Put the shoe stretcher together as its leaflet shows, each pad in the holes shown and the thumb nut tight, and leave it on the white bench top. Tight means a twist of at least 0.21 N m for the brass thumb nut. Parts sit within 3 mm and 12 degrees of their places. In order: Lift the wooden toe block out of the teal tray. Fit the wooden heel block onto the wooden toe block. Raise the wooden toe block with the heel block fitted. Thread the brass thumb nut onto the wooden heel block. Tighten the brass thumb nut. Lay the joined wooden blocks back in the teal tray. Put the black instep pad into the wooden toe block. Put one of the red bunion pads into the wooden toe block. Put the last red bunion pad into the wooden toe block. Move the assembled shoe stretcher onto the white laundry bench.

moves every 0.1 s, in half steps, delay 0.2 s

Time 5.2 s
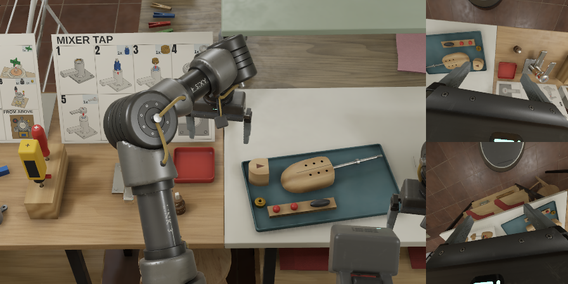C549 R596778431500600500401500515110e656707409 L499784498500600500401500515110e467710443

hold
B504500506
B512500520
L498502503 B523501538
R496502509 B532502553
L491506508 B537502559
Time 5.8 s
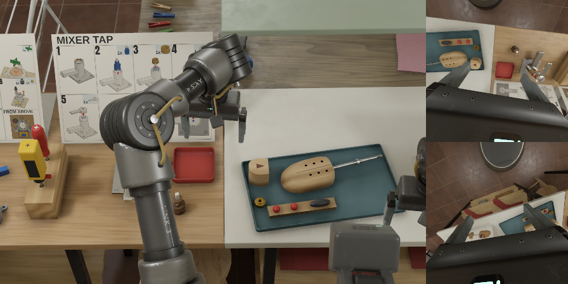C549 R594778434500600501401500512110e654707414 L494783498500600501401500511110e465710443

B537502558
B532501551
B523501536
L506494492 B511500517
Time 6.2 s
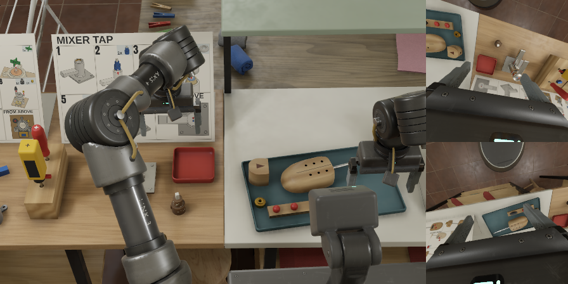C549 R578778458500600500400500494110e643707445 L469784504500600500400500494110e451710442

L506496495
R506498492 L508496496
hold
hold
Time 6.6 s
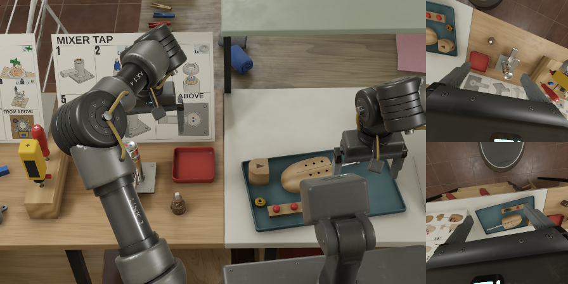C549 R574778463500600500401500490110e637707457 L463784503500600500401500490110e446710442

hold
hold
hold
hold
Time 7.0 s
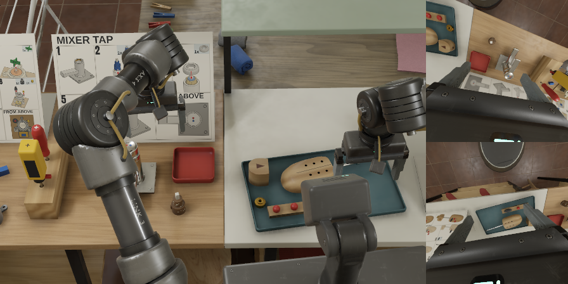C549 R574778463500600500401500490110e637707457 L463784504500600500401500490110e446710442

hold
hold
R495506506497518508460e519502494 L517516498500516500460
R490512510494538518460e538522506 L538534496500532500460
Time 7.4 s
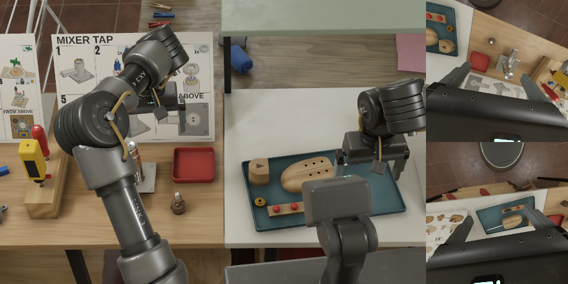C549 R574778463500600500401500490110e637707457 L463784503500600500401500490110e446710442

R488520516489562529460 L564556490500554500460
R486526522483580537460 L583570489500568500460
R483528527476588542461 L593578489500576500460
R480528527469588542500 L593580489500578500467e523536542
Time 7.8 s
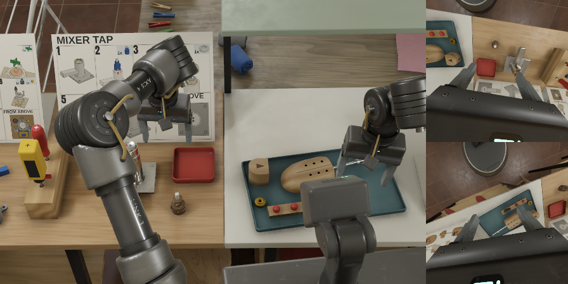C549 R572781465486599497403487521075e643712459 L472792502500600500401500516080e446712444

R479526524463586540500 L591578488500578500500
R479526524456584539500 L590580487498578499500
R479524524450580540500e570592497 L591580488498578499500
R483524527444578538500 L591580488501578498500
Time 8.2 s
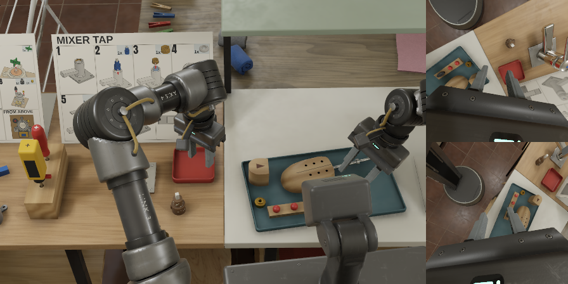C549 R568786470456590494439475575044e659729463 L490808500499600500424500565040e451718452

R484522525437572538500 L592578491501576498500
R482522524433568537500 L588576493501568498500
R481522526428562536500 L579572501500548500500e574540535
R483522527424556536500 L570566510500526500500e569542531
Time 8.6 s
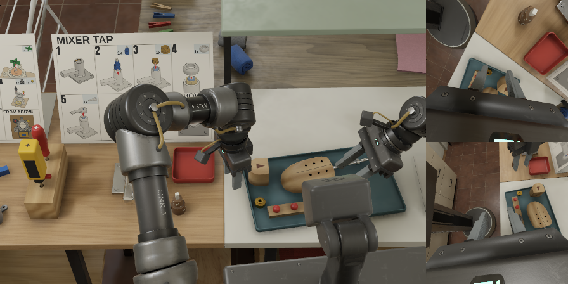C549 R564791475431571491490503599044e671748462 L508824498500600500467500595040e463725460

R485520526418550536500 L555552513e555538523
R485520526415544537500 L539538511e538530516
R485520524412538534500 L520520507501500498500
R485520524409532535500
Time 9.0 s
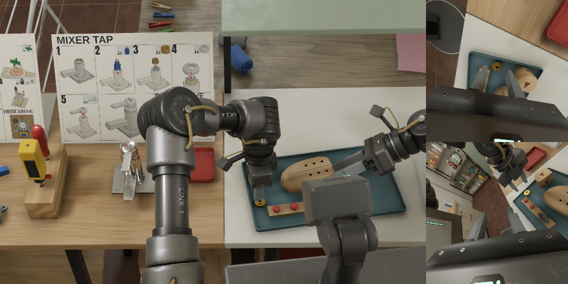C549 R561795481412546489519555581044e679766459 L521836500499600500484500599040e477733467

R487518525408524534500
R488518526409518532500e495576494
R491516523424512528500e490562497
R492512517444508521500
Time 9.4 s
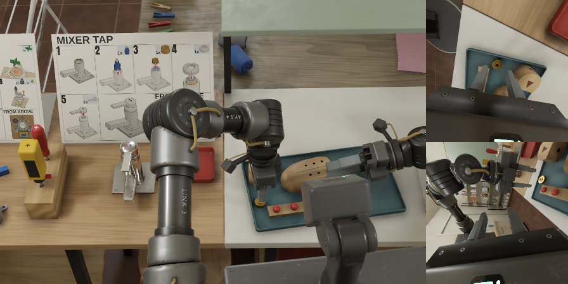C549 R558799486402517488513595528044e681783457 L523838500500600500484500599040e479736468

R497506508469504512500
hold
R498498499499500502500
hold
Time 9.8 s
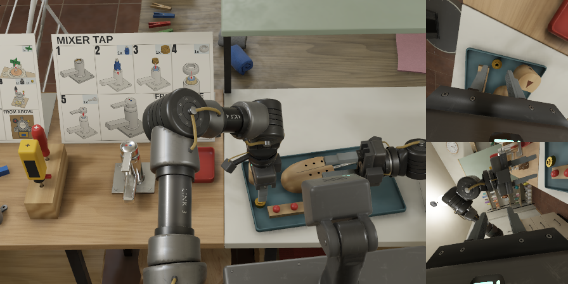C549 R557802489401501490501600494044e679792456 L523838500500600500484500599040e479736468

hold
L500514500
R500500500 L501532498
L501550498
L502556501
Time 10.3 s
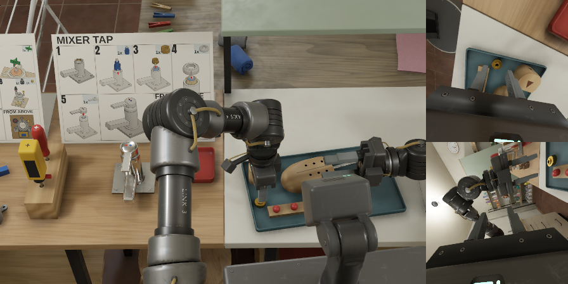C549 R557801489401500490501600494044e679793456 L523838500500600500484500599040e479736468

L500546500
L500530500
hold
hold
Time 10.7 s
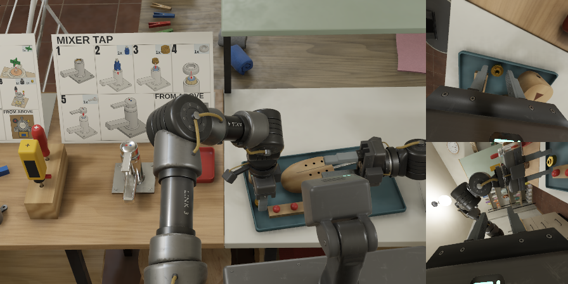C549 R557801489401500490501600494044e679793456 L523848500500600500484500599040e480743471

hold
L500500500500500500460
hold
hold
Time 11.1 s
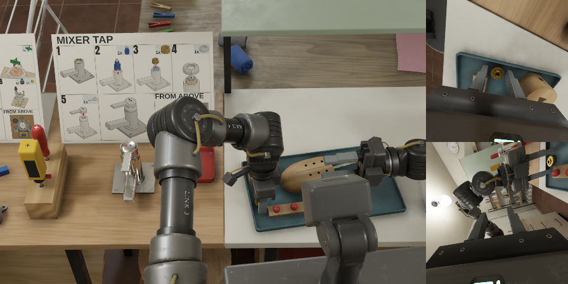C549 R557801489401500490501600494044e679793456 L523850500500600500484500599040e480745471

L498500499
hold
hold
R484500498 L500484500
R465500497 L500466500
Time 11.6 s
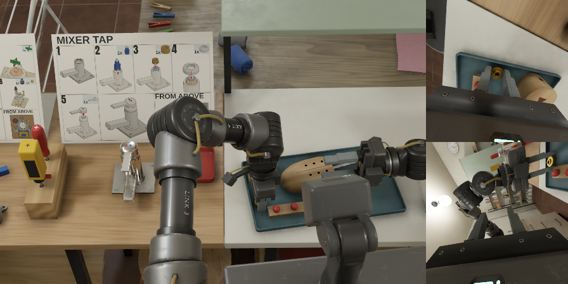C549 R557801489401500490501600494044e679793456 L523850500500600500484500599026e480745471

R442500494 L500442497500500493500
R430500493 L500430493503500480500
R434500491 L504426485505500454500
R448500493 L507430478506500428500
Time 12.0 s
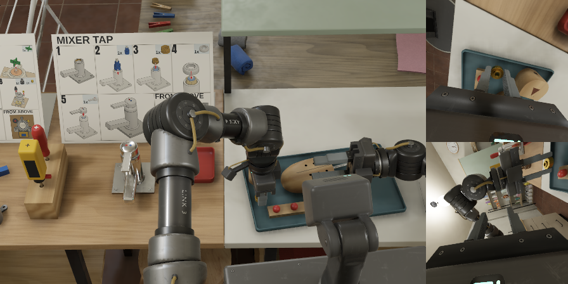C549 R550802488401500490501600494044e675794460 L524842500503600501484500599026e478741470

R471500496 L509428472507500410500
L508424469509500404500e288584430
L508420469510500403500e315606420
L508416469510500403500e346624416
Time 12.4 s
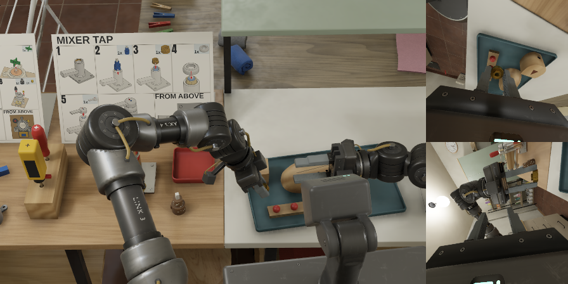C549 R541802487401500490501600494044e668797465 L525828495549587505485503599026e446742463

L503414470510500400500e378632417
R500500500e499498502 L499416472510500403500e415634427
Re502496501 L505426476509500417500
L519442482506500435500
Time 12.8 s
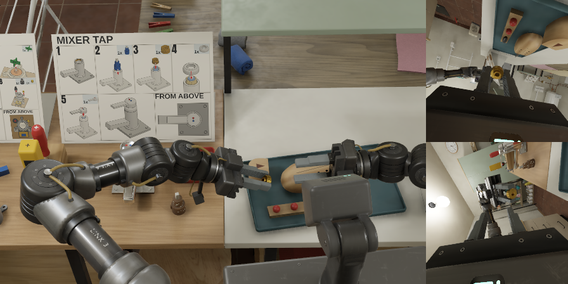C549 R541801487401500490501600494044e668797465 L526811489592538509488506599026e415764448

L533464492505500459500
L538486499
L526498502
L510500500
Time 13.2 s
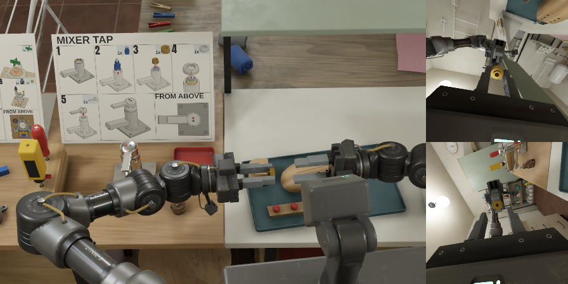C549 R541801487401500490501600494044e668796465 L530801486599501510490505599026e410782442

hold
hold
hold
hold
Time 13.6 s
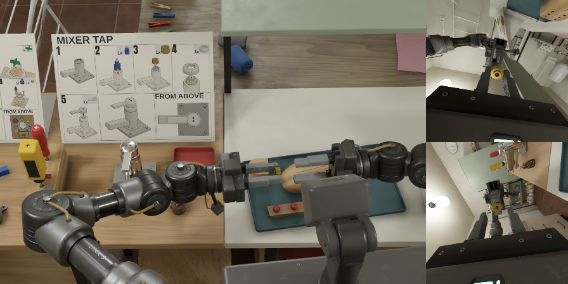C549 R541801487401500490501600494044e668796465 L532801486599500510490505599026e412784444

R486500499
R470500497 L500500500
R454500495
R448500493
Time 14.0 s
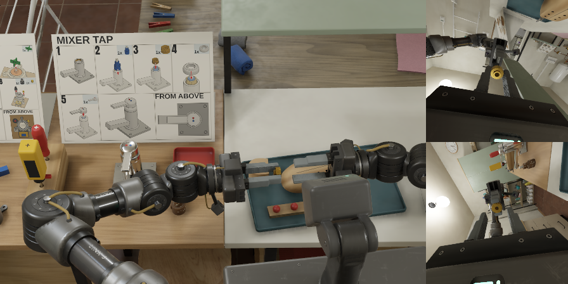C549 R539801487401500490501600494044e668796466 L532801486599501510490505599026e412784444

R458500493
R475498497
R490498500
hold
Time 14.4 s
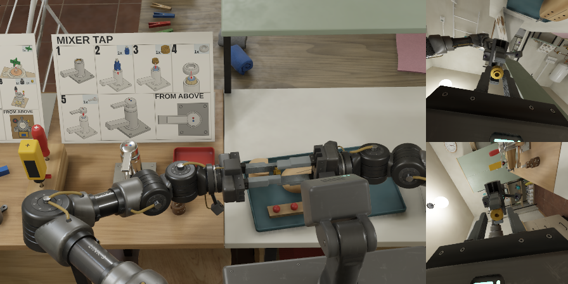C549 R530802486401500490501600494044e660799470 L532801487599500510490505599026e412784444

hold
R501500498500500500460
R501500498500500500460
R501500498500500500460
R500500500500500500470
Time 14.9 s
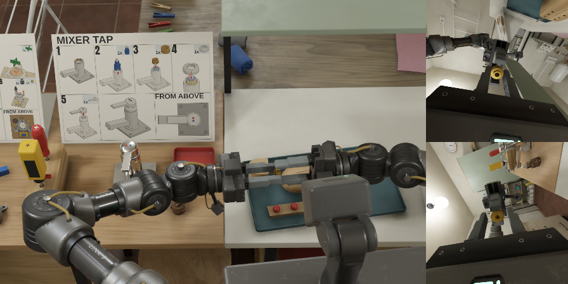C549 R530801486401500490501600494044e659799471 L532801487599500510490505599026e412784444

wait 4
L500500500500500500518
hold
hold
hold
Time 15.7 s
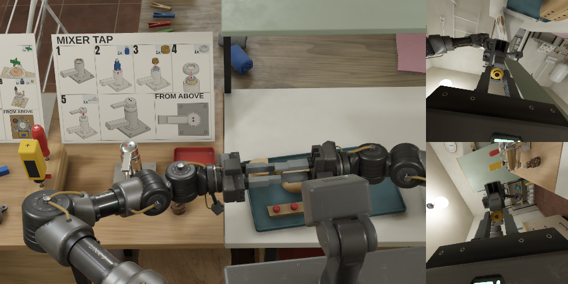C549 R530801486401500490501600494026e659799471 L532801487599500510490505599026e412784444

hold
hold
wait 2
R516500502 L485500496
R532502504500500497500 L466500495499500502500
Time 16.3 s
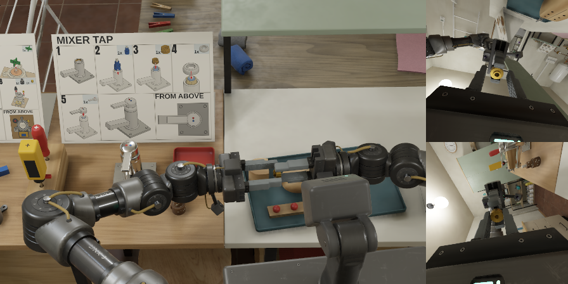C549 R530801486401500490501600494026e659799471 L532801487599500510490505599044e412784444

R540510507498502483500 L444504491499500514500
R532522511496502462500 L430512488501502533532
R509540514490502436500e486396532 L418522484500502557500e463398455
R491554518489506414500 L409530482499502579500
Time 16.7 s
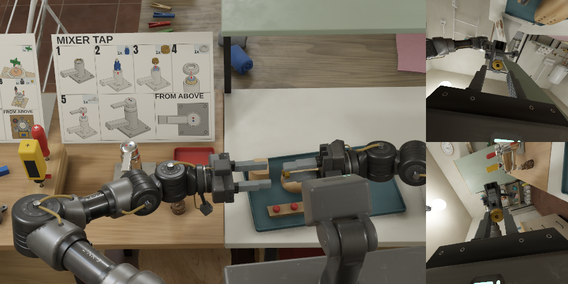C549 R536803487401507491508599493026e663797469 L525802486599507510489505599044e408782440

R483560522489510404500 L403534480498504590500
R488560523490514400500 L398536479497506595500
R492556524492518400500 L397532478496506596500e543366509
R497552525497520400500 L394528478496506596500e566364522
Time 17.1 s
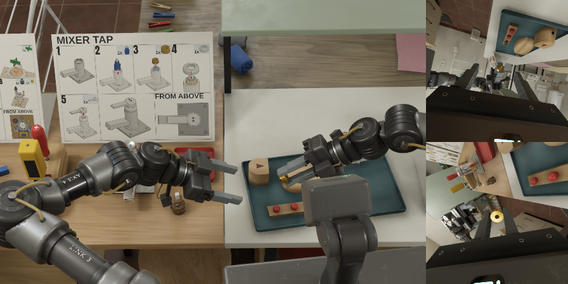C549 R534814491419559492559579484026e654774478 L506808482583555508490500599076e403761432

R498550523501522401500 L391524479496508596500
R497550525504522408500e271416487 L393520480494508592500
R490556530504518431500e303458476 L410514483493506580500
R487568538503512455500e349494475 L434508488495504561500
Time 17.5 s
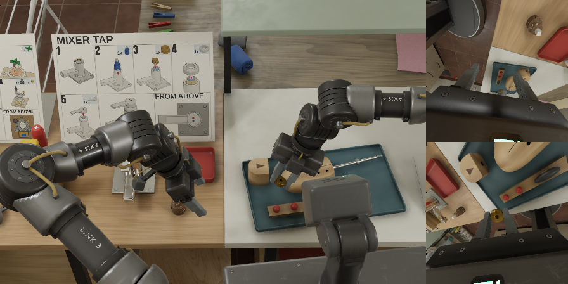C549 R534824496473596497592526471026e618749485 L486814478535594503495498600076e413736435

R489580539501506478500e407530488 L465504494497504535500
R491584533 L488500499498502516500
R492578517
R495568504502498501500 L500500500
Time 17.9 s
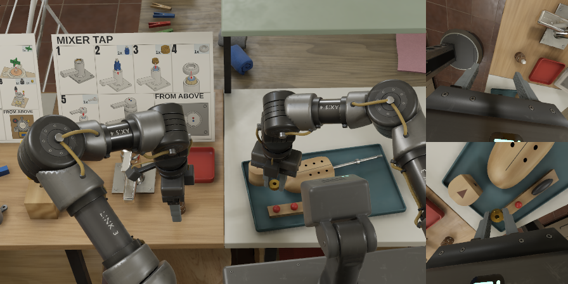C549 R532838503501600500593499464026e587746481 L474815476501600500499500600076e427724440

R498544499
R500524497
R500508500
R500504500500500500518
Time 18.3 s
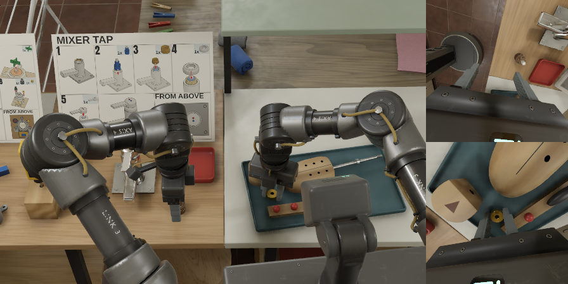C549 R531849505500600500593500464026e584755483 L474815476500600500498500600076e428723441

hold
hold
hold
hold
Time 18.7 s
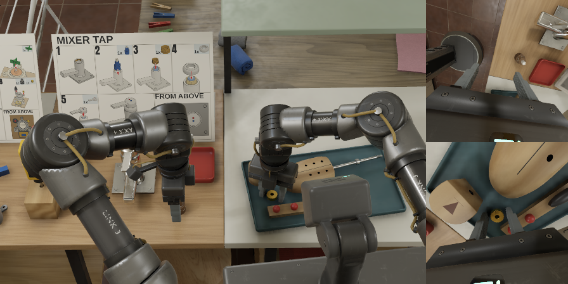C549 R531850505500600500593500464044e584756483 L474815476500600500498500600076e428723441

hold
R501480498
R501460498500498500500
R502436501500490500500
R505428504500476500540
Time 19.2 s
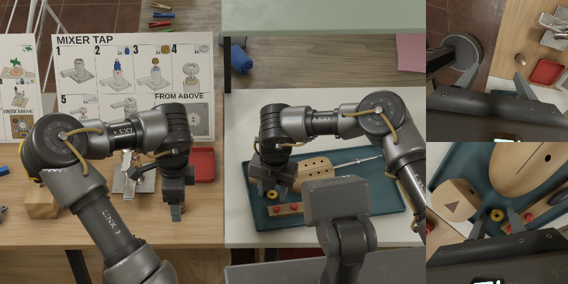C549 R531848505500600500593500465044e584755483 L474815476500600500498500600076e428723441

R512434507500448500540
R520450510498422499540
R525460513498406499540
R526466515500402500540
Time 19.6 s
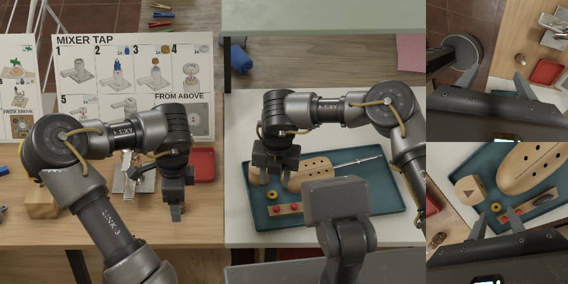C549 R533835506500600500599500489051e586746481 L474815476500600500498500600076e428723441

R532476514500402500529
R539486514500400500500
R542494517500402500500
R542498517500402500500
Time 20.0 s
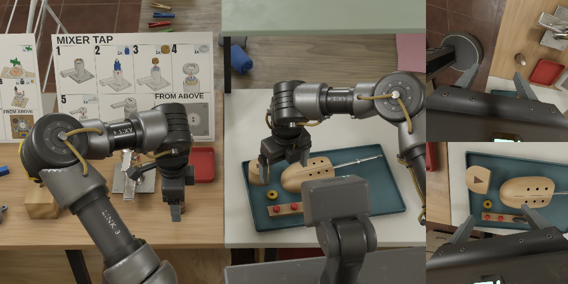C549 R539829509501600500584499554102e589737479 L474815476500600500498500600076e428723441

R544500518500402500500e527484500
R545500516498400499500e534496505
R544500518498402499500e534502508
R544506521500410500500e536508509
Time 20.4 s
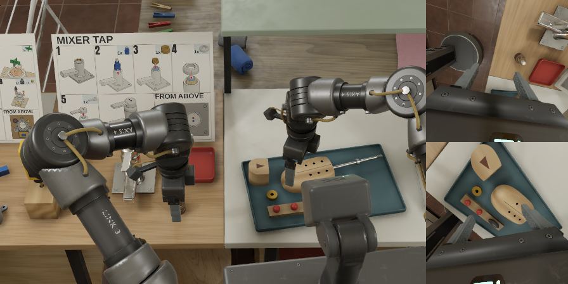C549 R547828512500600501531499595102e594732478 L474815476500600500498500600076e428723441

R547518530500432500500e535520513
R550532537500458500500e533538519
R543536537500480500500e529546521
R533532529e521542518
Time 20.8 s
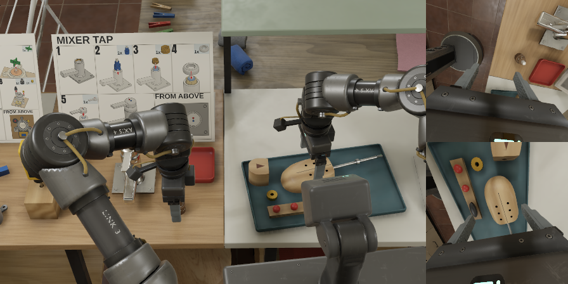C549 R556831517500600500477500597102e601734480 L474815475500600500498500600076e428723441

R517520518e512526511
hold
R500498500
hold
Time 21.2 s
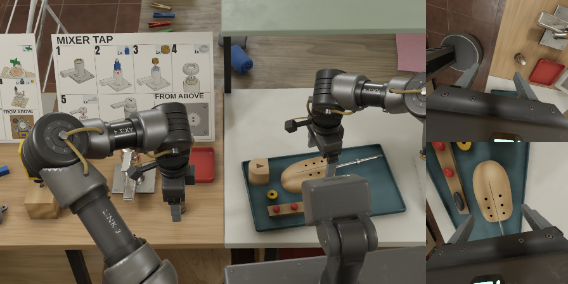C549 R562836522500600500471500596102e606742483 L474815476500600500498500600076e428723441

hold
hold
R501516498
R501534496
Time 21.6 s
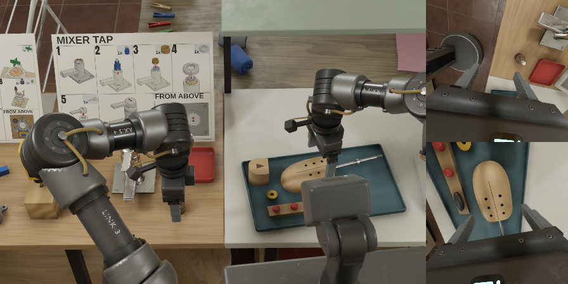C549 R562836522500600500472500596102e606742483 L474815476500600500498500600076e428723441

R501554496
R501562498
R501554498
R500532500
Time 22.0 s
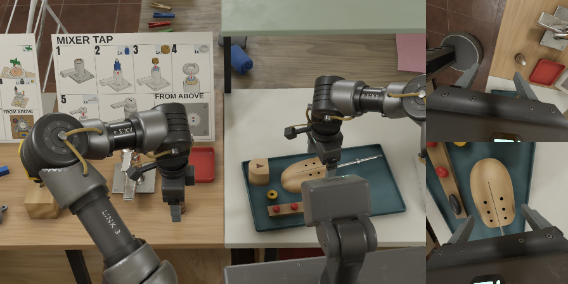C549 R562843521500600500472500596102e606745484 L474815476500600500498500600076e428723441

R498512499
R498504499
hold
R502500501500500500460
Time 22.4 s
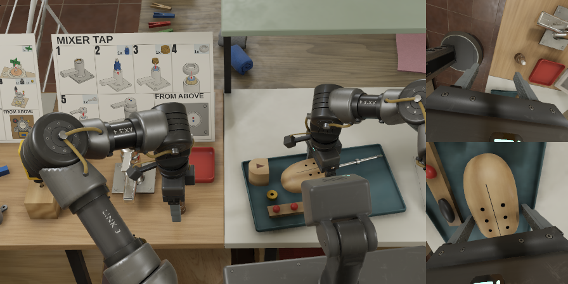C549 R562850521500600500472500596102e605751486 L474815476500600500498500600076e428723441

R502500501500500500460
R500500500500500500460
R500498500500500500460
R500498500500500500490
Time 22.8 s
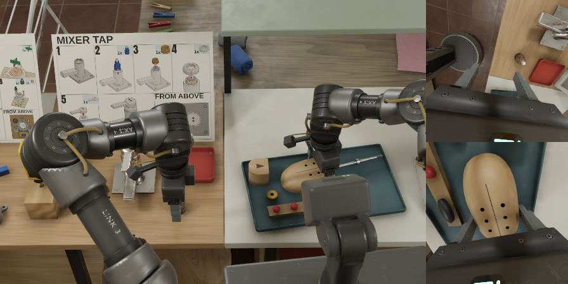C549 R562850521500600500472500596084e605751486 L474815476500600500498500600076e428723441

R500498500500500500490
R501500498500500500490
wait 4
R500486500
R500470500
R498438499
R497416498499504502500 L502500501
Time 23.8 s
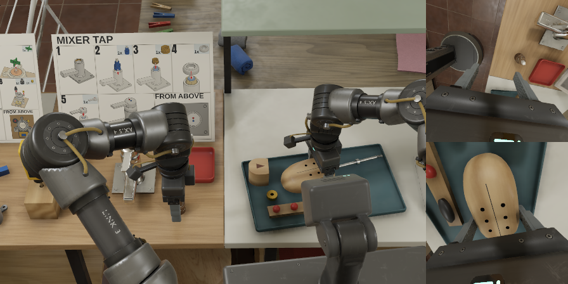C549 R562849521500600500472500596084e605750486 L474815476500600500498500600076e428723441

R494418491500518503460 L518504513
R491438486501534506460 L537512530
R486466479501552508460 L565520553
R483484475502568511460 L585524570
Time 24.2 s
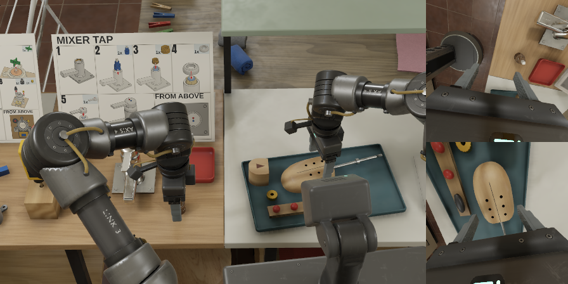C549 R562835521499600501476499597085e607742483 L475815476500600500498500600076e429723442

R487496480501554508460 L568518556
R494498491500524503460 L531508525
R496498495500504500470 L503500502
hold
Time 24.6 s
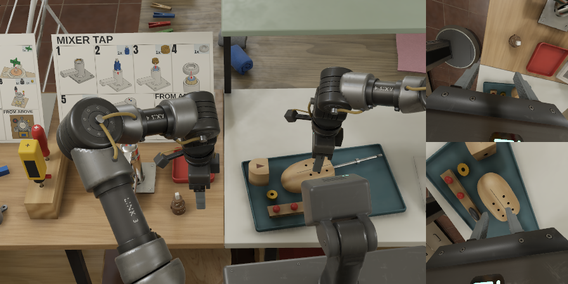C549 R559831517494600503514498599030e613741483 L489820488499600499498501600076e443726454

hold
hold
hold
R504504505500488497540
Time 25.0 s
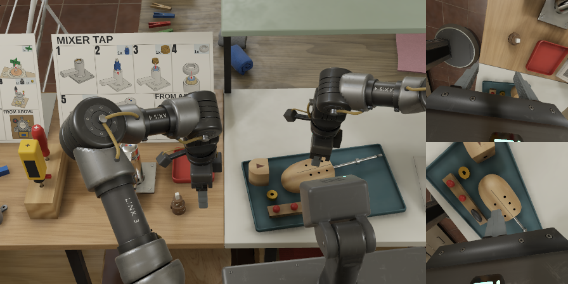C549 R558830516494600503516498599000e613741483 L489820488500600500498500600076e443727454

R506510509498474496540
R512518517498456493540
R518524523498446493540
R518522523498450493540
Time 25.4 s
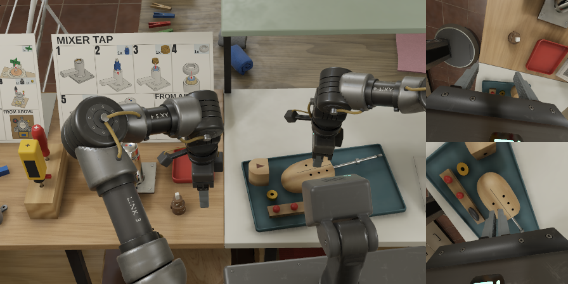C549 R559831517495600502508498600013e612741483 L489820488500600500498500600076e443727454

R512516517499460494540
R507508508501478496540
R502502501501492498531
hold
